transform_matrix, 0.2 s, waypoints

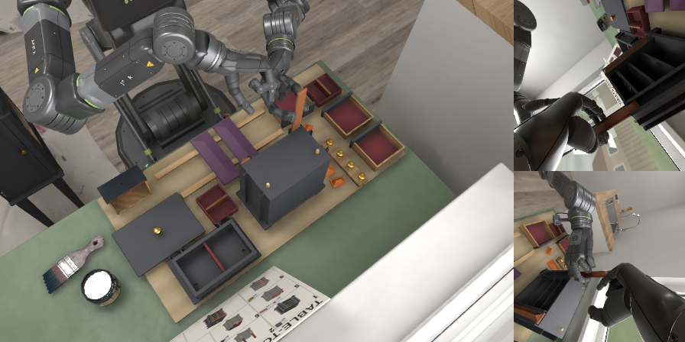R 565 -13 1131, 57 1 -82, -1 100 0, 20, tips 15 23 124, 15 71 125, 7 44 75, -10 41 66, -21 39 59. L 587 71 1052, 100 0 -2, 0 100 -1, 20, tips 15 -29 124, 24 -64 126, 6 -64 125, -10 -41 58, -21 -39 53. Base. Camera 967 -325 1887, -34 26 -90, 59 81 1
right matrix: -0.819 -0.008 0.574 0.565 -0.004 1.000 0.007 -0.013 -0.574 0.004 -0.819 1.131; gripper: 0.020; thumb: 0.015 0.023 0.124; index: 0.015 0.071 0.125; middle: 0.007 0.044 0.075; ring: -0.010 0.041 0.066; little: -0.021 0.039 0.059
left matrix: -0.021 -0.004 1.000 0.587 -0.006 1.000 0.004 0.071 -1.000 -0.006 -0.021 1.052; gripper: 0.020; thumb: 0.015 -0.029 0.124; index: 0.024 -0.064 0.126; middle: 0.006 -0.064 0.125; ring: -0.010 -0.041 0.058; little: -0.021 -0.039 0.053
base: 0.000 0.000 0.000

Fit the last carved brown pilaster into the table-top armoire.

right matrix: -0.819 -0.008 0.574 0.565 -0.005 1.000 0.007 -0.013 -0.574 0.003 -0.819 1.131; ring: -0.010 0.040 0.065; little: -0.021 0.039 0.058
left matrix: -0.023 -0.003 1.000 0.587 -0.008 1.000 0.003 0.071 -1.000 -0.008 -0.023 1.048; gripper: 0.005; thumb: 0.016 -0.038 0.122; index: 0.023 -0.058 0.124; middle: 0.006 -0.060 0.124
